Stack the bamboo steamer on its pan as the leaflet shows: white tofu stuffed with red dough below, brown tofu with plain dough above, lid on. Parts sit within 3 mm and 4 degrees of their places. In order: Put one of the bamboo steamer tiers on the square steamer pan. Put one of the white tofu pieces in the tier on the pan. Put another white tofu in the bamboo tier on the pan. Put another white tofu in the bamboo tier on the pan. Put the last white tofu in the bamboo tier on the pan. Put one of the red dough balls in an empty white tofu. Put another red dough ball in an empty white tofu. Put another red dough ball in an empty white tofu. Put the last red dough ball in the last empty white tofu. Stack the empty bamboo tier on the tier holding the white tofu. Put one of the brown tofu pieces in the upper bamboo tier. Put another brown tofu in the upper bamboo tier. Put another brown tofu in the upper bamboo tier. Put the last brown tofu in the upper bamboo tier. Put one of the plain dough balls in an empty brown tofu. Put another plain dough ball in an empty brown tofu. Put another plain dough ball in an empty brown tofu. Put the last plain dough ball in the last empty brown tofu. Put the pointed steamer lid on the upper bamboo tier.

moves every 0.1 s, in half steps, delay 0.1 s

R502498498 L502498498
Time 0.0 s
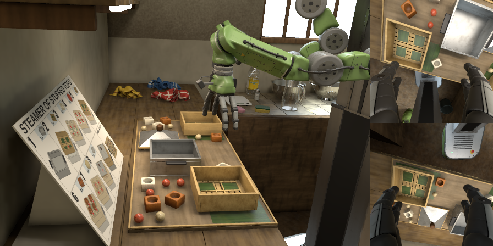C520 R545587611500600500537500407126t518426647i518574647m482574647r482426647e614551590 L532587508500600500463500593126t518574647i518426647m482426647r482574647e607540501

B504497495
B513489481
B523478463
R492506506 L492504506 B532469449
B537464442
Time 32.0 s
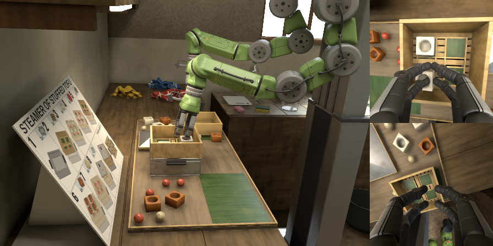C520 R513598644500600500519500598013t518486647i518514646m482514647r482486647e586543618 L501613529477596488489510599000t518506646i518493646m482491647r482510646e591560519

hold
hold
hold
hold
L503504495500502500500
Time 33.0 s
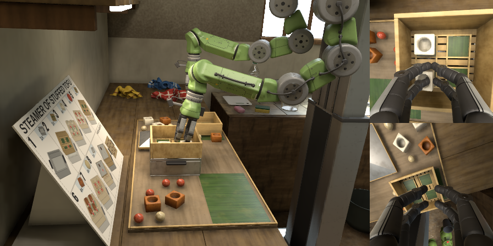C520 R513598644500600500519500598013t518486647i518514646m482514647r482486647e586543618 L502615528476596489491509599000t518506646i518493646m482492647r482510646e592561518

hold
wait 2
Lt500499499i500502499m500503499r500496499
Lt500503500i500498500m500500499r500499500
Lt500507500i500495500m500495500r500503500
Lt500508500i500493500m500494500r500504500
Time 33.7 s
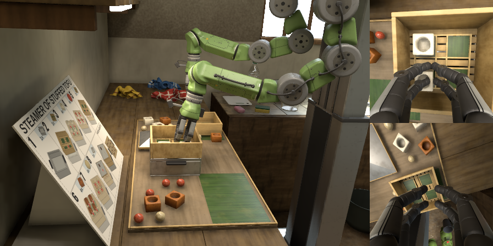C520 R513598644500600500519500598013t518486647i518514646m482514647r482486647e586543618 L502616529476596489491509599004t518510646i518490646m482490646r482512647e592561518

Lm500494500
Lm500497500r500502500
hold
hold
R489506497501498502500 L502484499
R472514495501494504500 L501464498
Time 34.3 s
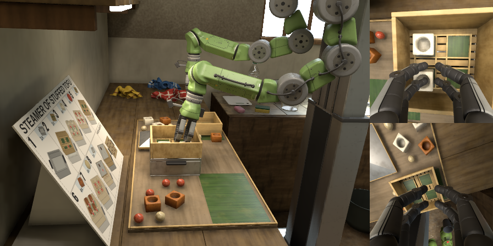C520 R512599644500600500518500598013t518486647i518514646m482514647r482486647e585544618 L502614529476596489491509599013t518515646i518485646m482485646r482514647e592561518

R449524493504488507500 L499440490
R429532489504484509500 L496426478
R418538488505482511500 L494430454
R412540488505480513500 L492444430502500501500
R412540486506480515500 L494466413505500503500
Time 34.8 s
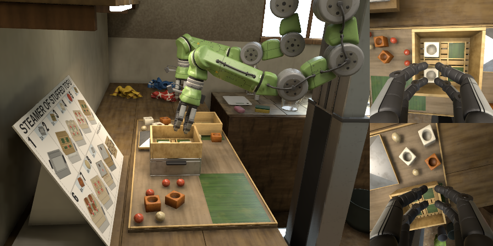C520 R495607642494600503506497600013t518486647i518514646m482514647r482486647e572547620 L500599521475596489491509599013t518515646i518485646m482485646r482514647e591556516

R414540485506480515500 L500486403
R414540487504480515500 L505506401502500501500
R415540489503480518500 L510518404505500503500
R415538489502480516500 L517524405
R421536490504480515500 L523524407503500503500
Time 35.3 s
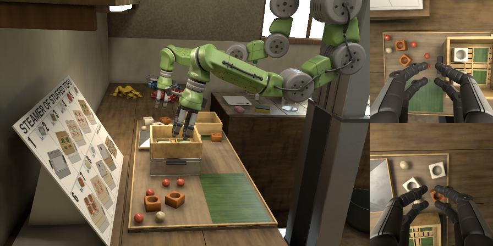C520 R468620638481598504486493599013t518486647i518514646m482514647r482486647e555548621 L501600493473596494491504600013t518515646i518485646m482485646r482514647e593557510

R438528491504484514500 L529524412503498503500
R459520494501490510500 L532522417502498501500
R481506497500494506500 L530518434502500501500
R496500499 L523514455
L513506478
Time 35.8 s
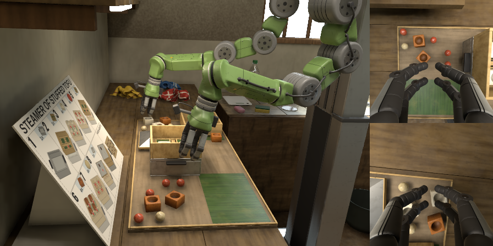C520 R457625637474597503477491597013t518486647i518514646m482514647r482486647e548547622 L508605474471596497491500600013t518515646i518485646m482485646r482514647e596559506

hold
hold
hold
hold
hold
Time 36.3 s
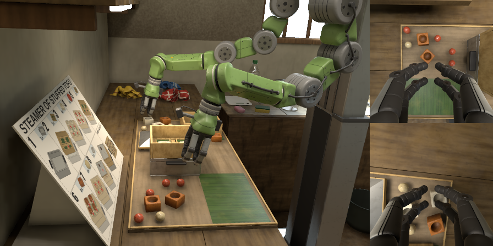C520 R457625637474596503477490597013t518486647i518514646m482514647r482486647e548547622 L508606473471596497491501600013t518515646i518485646m482485646r482514647e596559506

R505512503500494500500
R506526507500488500500
R506534507500488500500
R503534505502492501500
R502528501
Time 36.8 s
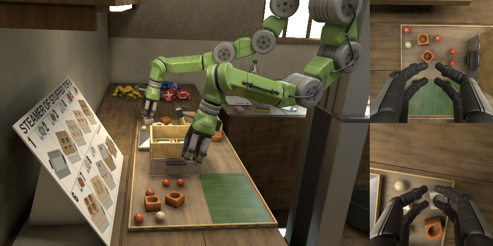C520 R458632638474596502470490595013t518486647i518514646m482514647r482486647e547548623 L508606473471596497491501600013t518515646i518485646m482485646r482514647e596559506

R502518499
R502506499
hold
hold
hold
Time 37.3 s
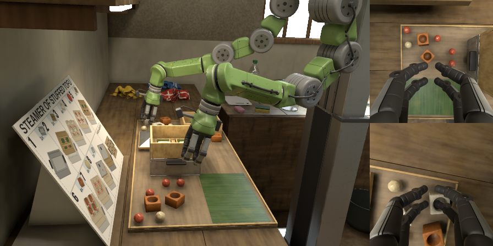C520 R458634638473596502470489595013t518486647i518514646m482514647r482486647e546548623 L509606473471596497491501600013t518515646i518485646m482485646r482514647e596559506

Rt500503500i500498500m500497500r500503500
Rt500505500i500496500m500495500r500505500
Rt500505500i500496500m500495500r500505500
Rt500505500i500496500m500495500r500505500
Rt500505500i500495500m500495500r500503500
Rt500505500m500500499r500500499
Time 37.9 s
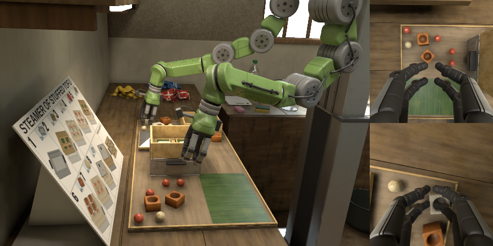C520 R458634638473596502470489595000t518494647i518509647m482510648r482490647e546548623 L508606473471596497491501600013t518515646i518485646m482485646r482514647e596559506

Ri500495500m500500499r500500499
R504488499t500502499i500497499m500494498r500505498
R505472495i500497498r500506498
R511460479i500497498m500493498r500506498
R519452460500502500500t500502499
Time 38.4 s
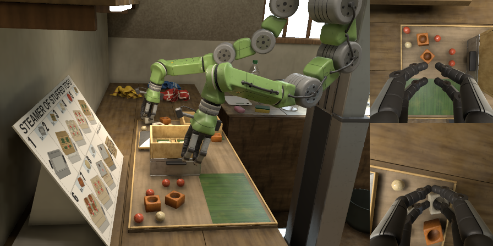C520 R458629636473596502470489595000t518494647i518508646m482509647r482490647e549549622 L508606473471596497491501600013t518515646i518485646m482485646r482514647e596559506

R529452437499504498500m500494498
R537456418499506498500
R540458409500506500500
R542460406498506501500
R542462406498506499500
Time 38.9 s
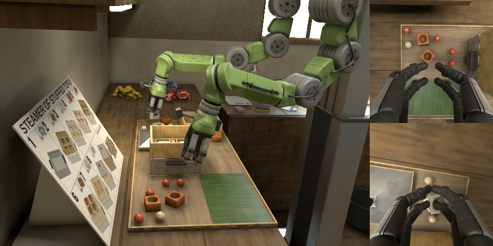C520 R469616612473596503475490596000t518494647i518508646m482509647r482490647e562552612 L508606473471596497491501600013t518515646i518485646m482485646r482514647e596559506

R542466406499506498500
R541468405499504498500
R541470403499504498500
R543472402499506498500
R543472404499506498500
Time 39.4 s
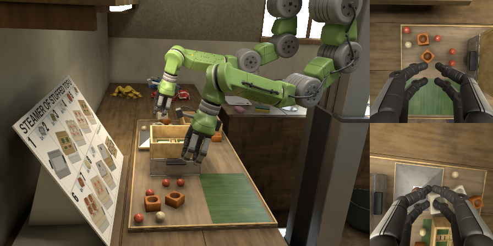C520 R479609589474596505479489597000t518494647i518508646m482509647r482490647e571552604 L508606473471596497491501600013t518515646i518485646m482485646r482514647e596559506

R543472404498506499500
R543472404498506499500
R541472405500506500500
R541472405500506500500
R543474404498504499500
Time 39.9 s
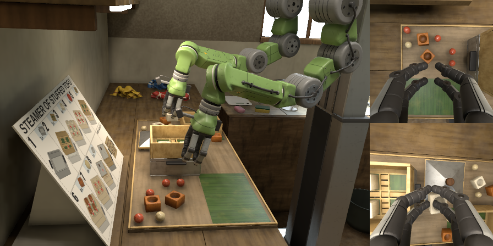C520 R490601562474596506485490598000t518494647i518508646m482509647r482490647e574550596 L508606473471596497491501600013t518515646i518485646m482485646r482514647e596559506

R542478406498504499500
R539490413499504498500
R536508423500504500500
R527536443498504501500
R516560467
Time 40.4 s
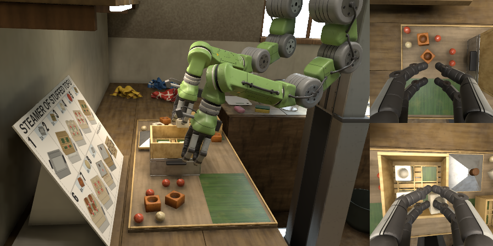C520 R500604539474596507489490599000t518494647i518508646m482509647r482490647e574549586 L509606472471596497491500600013t518515646i518485646m482485646r482514647e596559506

R509560487
R504548499
R501528504
R501508504 L502498501
R502498501500500500500
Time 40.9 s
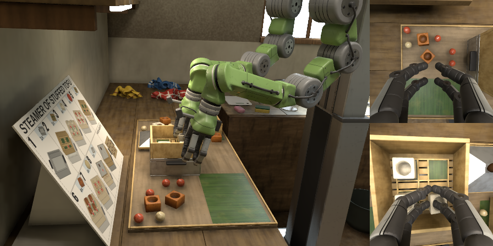C520 R501613538475596507489490599000t518494647i518508646m482509647r482490647e574553586 L508606472471596497491500600013t518515646i518485646m482485646r482514647e596559506

R502498501
hold
hold
hold
R501498504
R502498506
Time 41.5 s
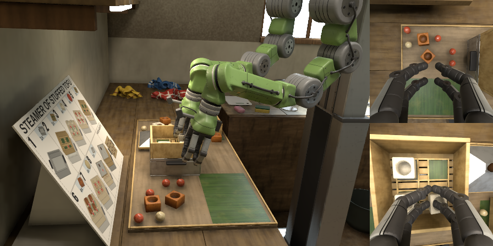C520 R501613538475596507489490599000t518494647i518508646m482509647r482490647e574553586 L508606472471596497491500600013t518515646i518485646m482485646r482514647e596559506

hold
hold
hold
R500500506499504498500
R499502511499508498500
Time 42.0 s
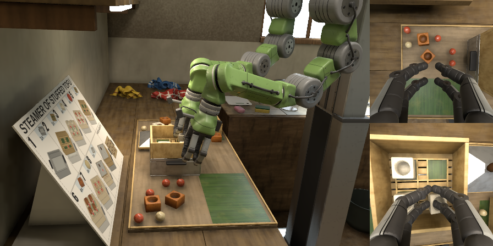C520 R501613539475597507491490599000t518494647i518508646m482509647r482490647e574553586 L509606472471596497491500600013t518515646i518485646m482485646r482514647e596559506

R500504508
R501506504500502500500
R502506499
R504504499
hold
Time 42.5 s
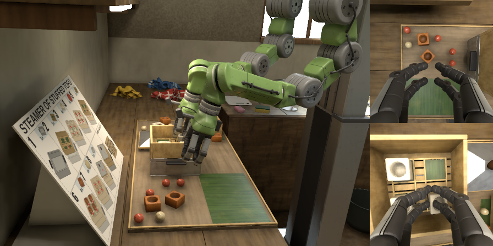C520 R500615539476597508493490599000t518494647i518508646m482508647r482490647e573553586 L508606472471596497491500600013t518515646i518485646m482485646r482514647e596559506

hold
hold
R501500502t500501499i500498499m500496498r500505499
Rt500497500i500501500m500500499r500501500
Rt500493500i500505500m500504499r500497499
Rt500492500i500506500m500506499r500496499
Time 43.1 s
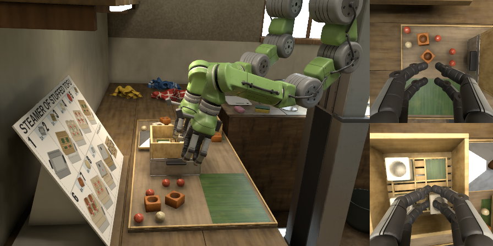C520 R500615539476597508493490599001t518491647i518509646m482510647r482489647e573553586 L508606472471596497491500600013t518515646i518485646m482485646r482514647e596559506

hold
hold
hold
hold
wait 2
R502482501 Lt500506500i500494500m500494500r500506500
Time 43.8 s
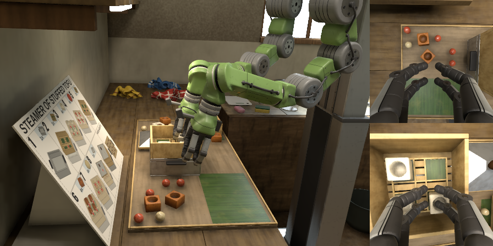C520 R500615539476597508493490599012t518486646i518514646m482514646r482486646e573553586 L508606472471596497491500600013t518515646i518485646m482485646r482514647e596559506

R501462504500502500500 Lt500509500i500491500m500491500r500509500
R498440515500506500500
R493424529500510500500
R485422547499516498500
R478430566501522496500
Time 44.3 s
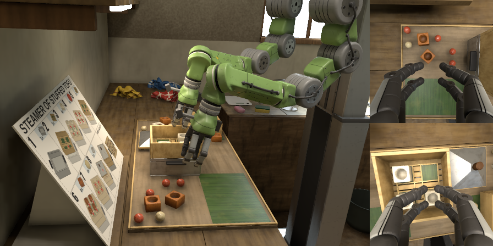C520 R498599545476597509500491600012t518486646i518514646m482515646r482486646e573548588 L509606472471596497491500600031t518523646i518477646m482477646r482523647e596559506

R474448581501528496500
R470468591501532498500
R468492593501534498500
R468512593501534496500
R470532591501532496500
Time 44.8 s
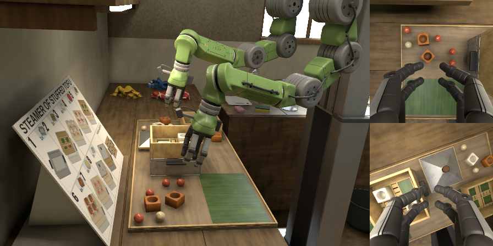C520 R490593568483598515529491595012t518486646i518514646m482515646r482486646e568546594 L509606472471596497491500600031t518523646i518476646m482477647r482523647e596559506

R471544588501530498500
R473550586499530498500
R474548583499530498500
R474548583500528500500
R472548584500528500500
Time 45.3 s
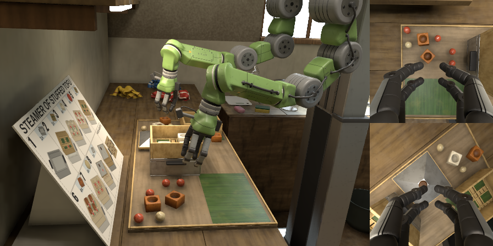C520 R482607592491598518554490583012t518486646i518514646m482515646r482486646e562549601 L508606473471596497491500600031t518523646i518476646m482477647r482523647e596559506

R474550581500530500500
R473554579498528501500
R475556577498526501500
R477552570498524501500
R483542554498520501500
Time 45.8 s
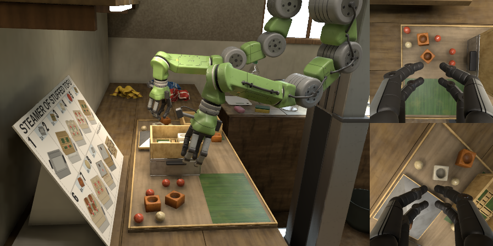C520 R475622613498598518574490567012t518486646i518514646m482515646r482486646e553551608 L508606473471596497491501600031t518523646i518476646m482477647r482523647e596559506

R489528538500514500500
R497512519
hold
hold
R502498499501500502500
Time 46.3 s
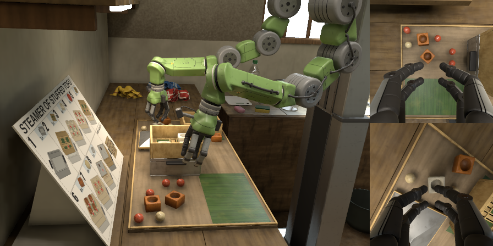C520 R473626618499598518578490562012t518486646i518514646m482515646r482486646e550551610 L509606473471596497491501600031t518523646i518476646m482477647r482523647e596559506

hold
R500502500
R500522500
R502544499
R502548499501498502500
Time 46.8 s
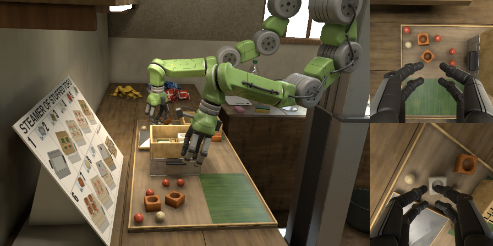C520 R473633618499598518578489562012t518486646i518514646m482515646r482486646e549551610 L508606473471596497491501600031t518523646i518476646m482477647r482523647e596559506

R502536499
R502518501
R502504501
hold
hold
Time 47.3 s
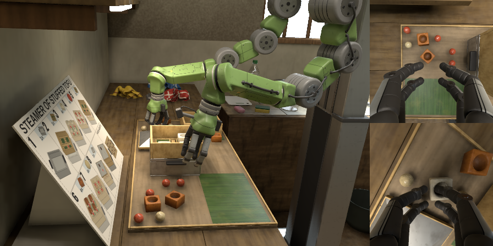C520 R473636618498598518578490562012t518486646i518514646m482515646r482486646e548552610 L509606473471596497491501600031t518523646i518476646m482477647r482523647e596559506

hold
hold
R504500499
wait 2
R502496499
R502498499
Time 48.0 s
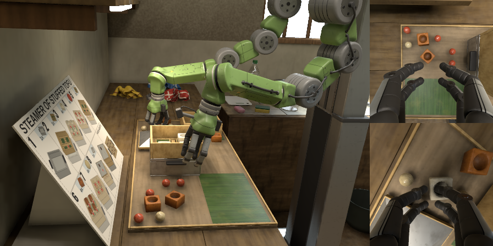C520 R473636618498598518578490562012t518486646i518514646m482515646r482486646e549553610 L508606473471596497491501600031t518523646i518476646m482477647r482523647e596559506

hold
Rt500505500i500496500m500496500r500504500
hold
Rt500505500i500496500r500504500
Rt500505500i500495500m500496500r500504500
Rt500499500i500499500m500496500r500504500
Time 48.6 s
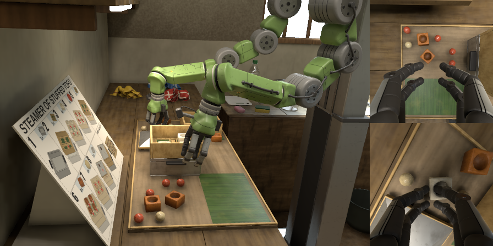C520 R473637618498598518578490562005t518490647i518511647m482511646r482490646e548553610 L508606473471596497491501600031t518523646i518476646m482477647r482523647e596559506

Rt500499500i500501500r500504501
Ri500500499m500496500r500504500
Rm500496501r500504500
Rt500503499i500495498m500498499r500504498
hold
R502490499t500504499i500495499m500498498
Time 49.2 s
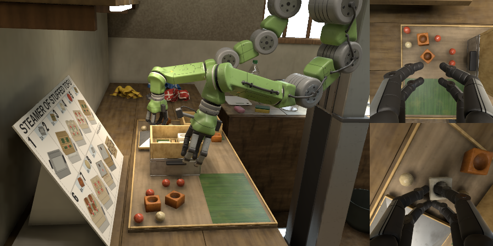C520 R473637618498598518578490562004t518490647i518510646m482507647r482494647e549553610 L508606473471596497491501600031t518523646i518476646m482477647r482523647e596559506

R502480499
R505466488500496500500
R509452471500490500500
R514446449499482498500i500495498
R516444428499474498500
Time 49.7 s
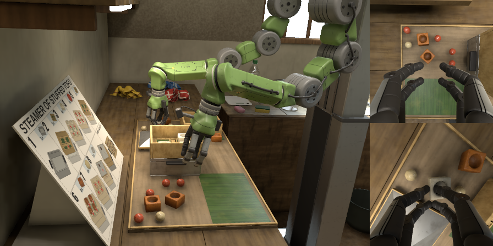C520 R474628613497598518574491566003t518491647i518510647m482508646r482494646e553552607 L508606473471596497491501600031t518523646i518476646m482477647r482523647e596559506

R519444414500470500500
R521446412500468500500
R520448410499466498500
R521450408499466498500
R521454406499466498500
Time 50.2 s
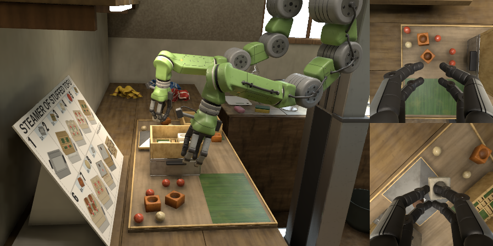C520 R479612587491598516549490587003t518491647i518510647m482508646r482494646e559550599 L508606473471596497491501600031t518523646i518476646m482477647r482523647e596559506

R520456404499466498500
R522460403499466498500
R524466403499466498500
R522470401498464501500
R522474401498464501500
